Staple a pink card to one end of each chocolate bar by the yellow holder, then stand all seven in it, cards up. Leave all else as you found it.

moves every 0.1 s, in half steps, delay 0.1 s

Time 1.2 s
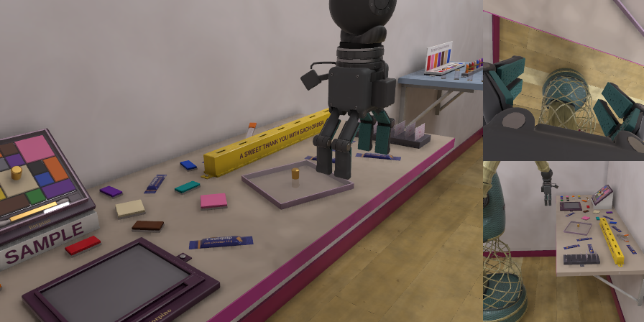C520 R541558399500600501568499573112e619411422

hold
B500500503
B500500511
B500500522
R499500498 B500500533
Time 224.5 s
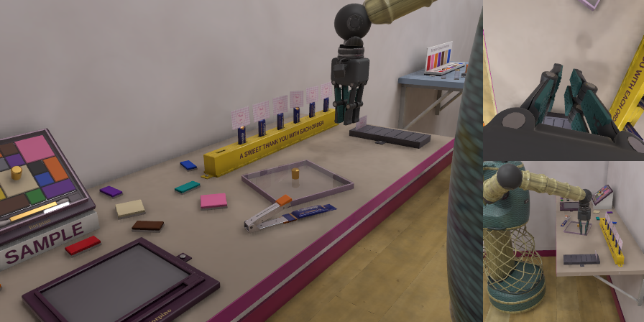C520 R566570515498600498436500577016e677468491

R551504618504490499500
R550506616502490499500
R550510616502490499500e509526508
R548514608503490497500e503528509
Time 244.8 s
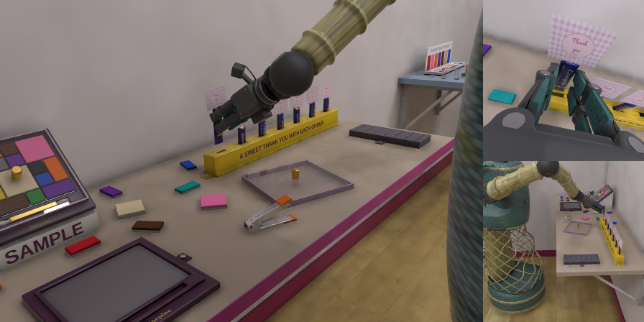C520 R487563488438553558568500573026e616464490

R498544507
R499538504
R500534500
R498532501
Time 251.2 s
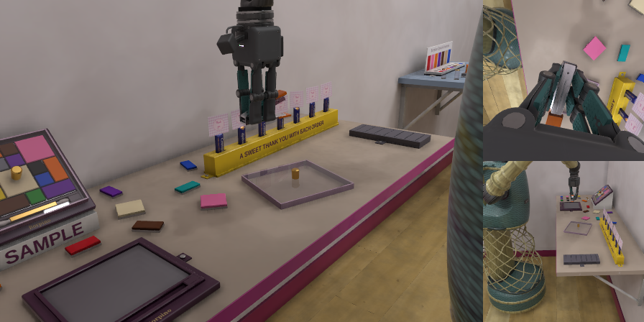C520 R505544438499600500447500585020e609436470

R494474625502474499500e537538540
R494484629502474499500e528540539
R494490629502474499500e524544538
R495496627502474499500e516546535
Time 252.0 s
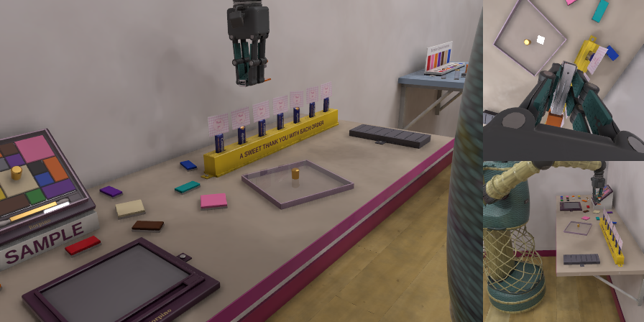C520 R503538492500600499419501558020e621454487

R494524625503474501500e488554525
R495536622502474499500e482556523
R494550618502476499500e476562521
R493568608503478501500e471564520
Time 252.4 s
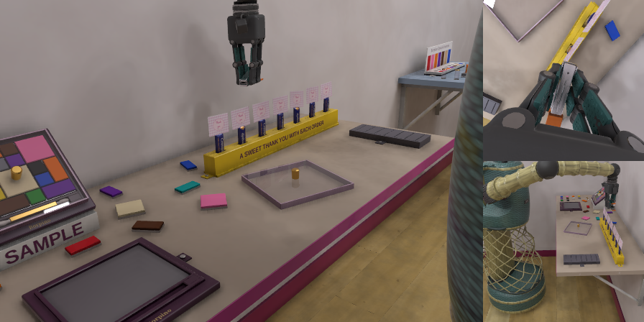C520 R501543519500600499409500541020e619466492

R495584597503480501500e473570520
R496598580504482501500e470572519
R494610563503486501500e474574515
R497618546502490499500e475574513
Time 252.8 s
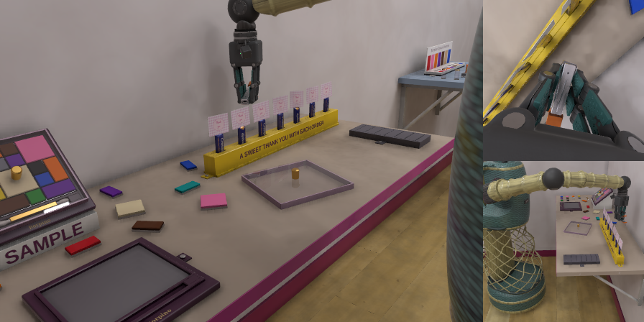C520 R500561538500600499404500528020e613481496

R498616530502494499500e482570510
R497592516
R496562508503498501500
R498530501
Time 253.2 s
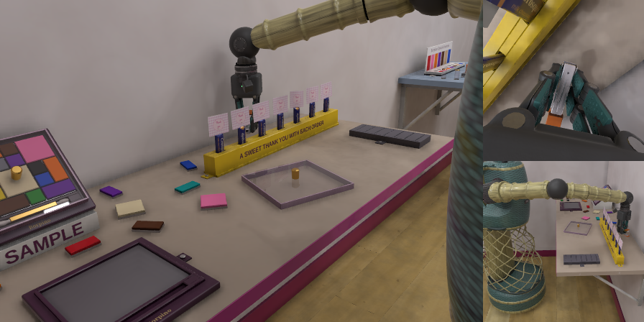C520 R500584544500600500403500524020e608496499

R500510500
hold
hold
R499508498
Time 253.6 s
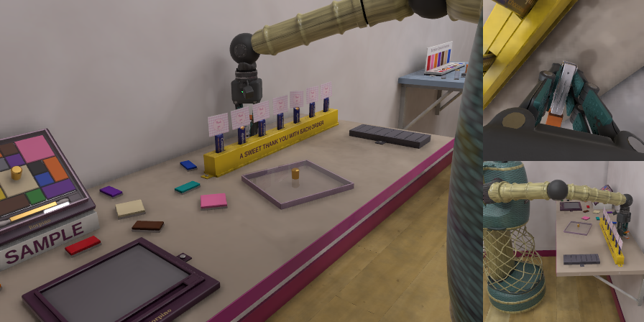C520 R500585545499600500403499524020e608497499

R499516498499500498500
R500520500497498497500
R500520500
R500518500
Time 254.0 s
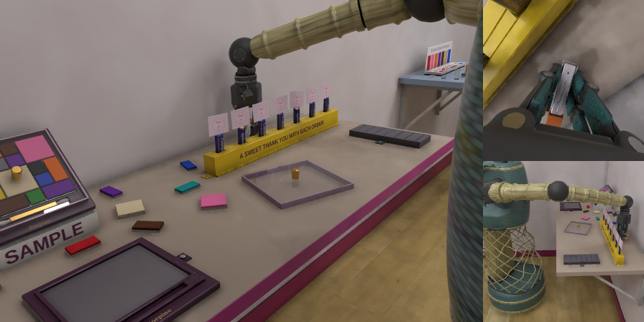C520 R500589544501600499403501523020e607499499

R499516498500500500500
hold
R499504498499500498518
hold
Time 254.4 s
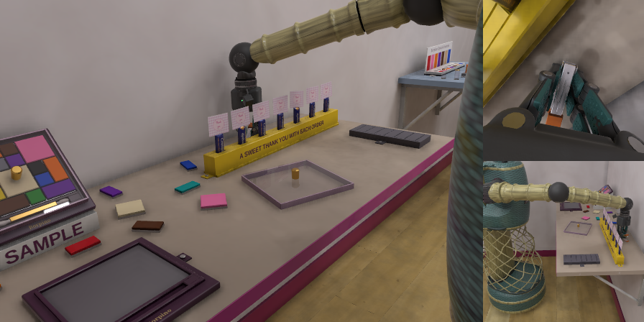C520 R500591544501600498403501523020e606501499

hold
hold
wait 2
R498496501
R500478500e504494501
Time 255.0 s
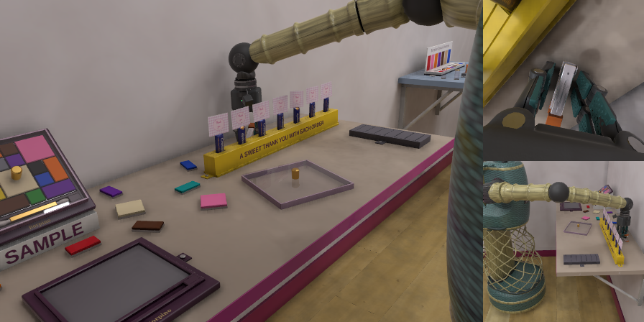C520 R500591544501600498403502523038e606501498

R500456500e508482499
R501432497e512468498
R504414492
R509402482
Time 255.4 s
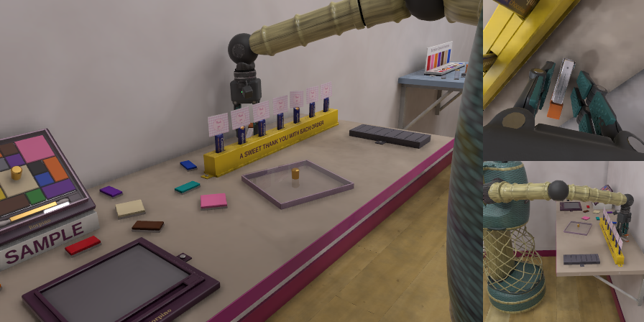C520 R500583544501600498403502523038e607497498

R514396472e532436493
R517394464e538438493
R520398459498500501540e540440493
R521406457498500501540e539440491
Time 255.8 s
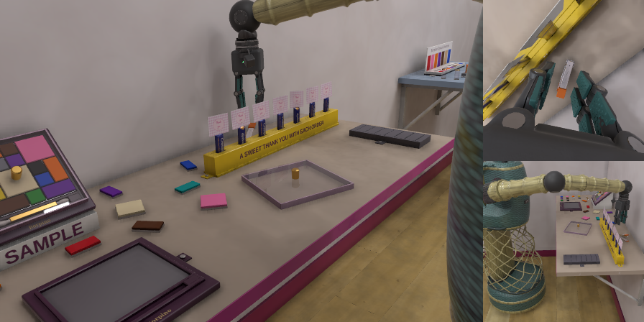C520 R503561539501600499403502523038e613483497

R521414457500498500540e537446490
R517436464499500498540
R510460473497500499536
R504482488
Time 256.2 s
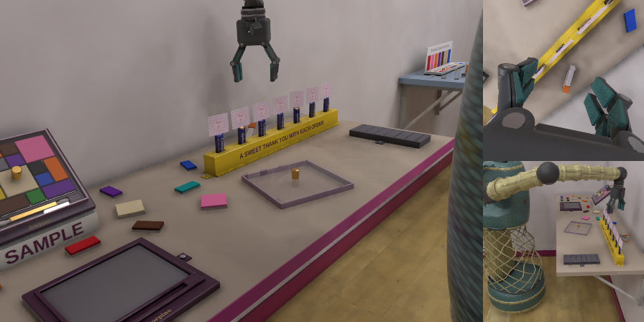C520 R507543530501600499403501523092e621472495

hold
R502500499
hold
hold
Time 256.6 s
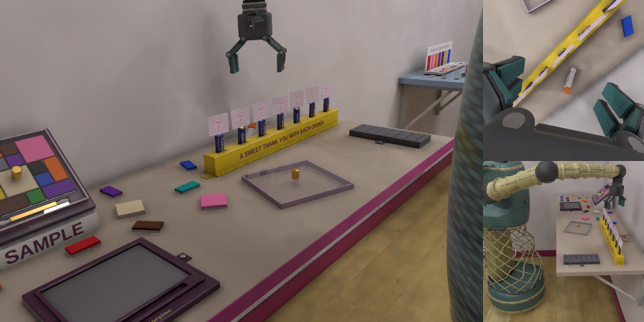C520 R508541529501600498403502523112e622470494

hold
hold
hold
hold
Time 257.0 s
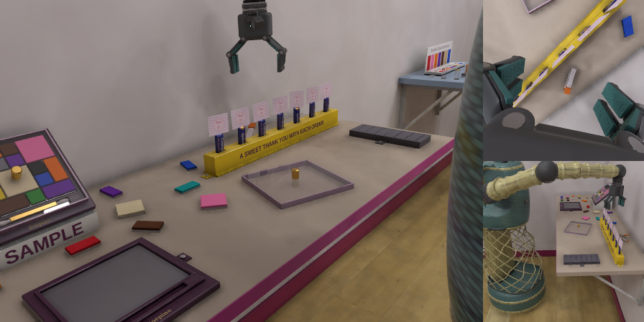C520 R508541529501600498403502523112e622470494

hold
hold
hold
hold
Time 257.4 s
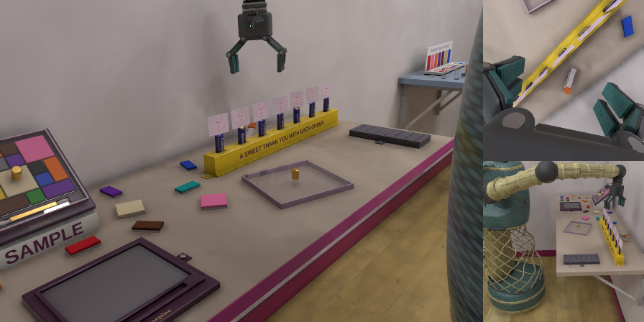C520 R508541528501600498403502523112e622470494

done
